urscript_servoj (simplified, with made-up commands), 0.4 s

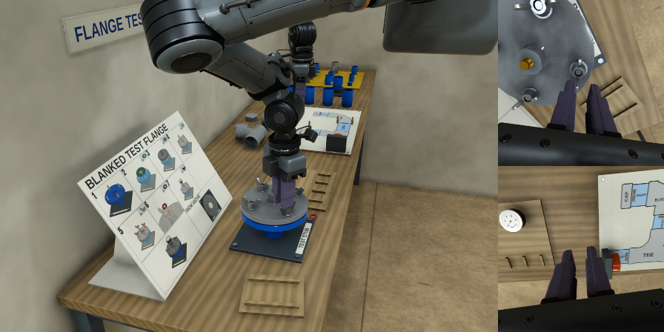R joints 89 77 -117 119 -66 -13 -57, 336 -398 214, 0 0 -100, 10 -99 0, 17. L joints 78 28 -121 124 -63 -29 -128, 261 131 150, 0 0 -100, -77 63 0, 18. Torso joints 591. Base. Camera 74 893 636, 29 -84 -45, -95 -32 -3
right: servoj([1.5594, 1.3478, -2.0341, 2.0714, -1.1464, -0.2206, -0.9968])
right: rq_move(208)
left: servoj([1.3574, 0.4924, -2.1204, 2.1629, -1.1052, -0.5110, -2.2276])
left: rq_move(206)
set_torso([0.591])
set_base([0.000, 0.000, 0.0000])

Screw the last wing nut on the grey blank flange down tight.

left: servoj([1.3322, 0.4440, -2.1023, 2.1445, -1.1276, -0.5183, -2.1123])
set_base([0.000, 0.000, -0.0001])
